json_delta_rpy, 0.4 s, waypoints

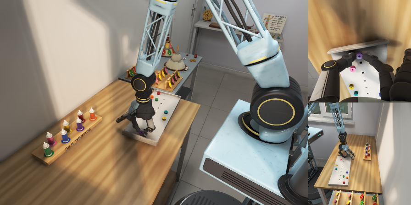R 516 73 42, 1 0 -100, 100 0 1, 17, tips 0 -22 176, 30 124 158, 0 19 178, -30 124 158. Camera 94 637 713, 44 -69 -58, -81 -58 6

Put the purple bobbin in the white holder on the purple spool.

{"arm": {"position": {"x": 5.6, "y": 2.8, "z": 29.5}, "rotation": {"roll": 0.0, "pitch": -0.2, "yaw": 0.0}, "grip": 0.00, "thumb": {"thumb_x": 0.0, "thumb_y": 6.3, "thumb_z": -2.2}, "index": {"index_x": 0.0, "index_y": -13.2, "index_z": 10.4}, "middle": {"middle_x": 0.0, "middle_y": -6.1, "middle_z": -1.9}, "ring": {"ring_x": 0.0, "ring_y": -13.3, "ring_z": 10.4}}}
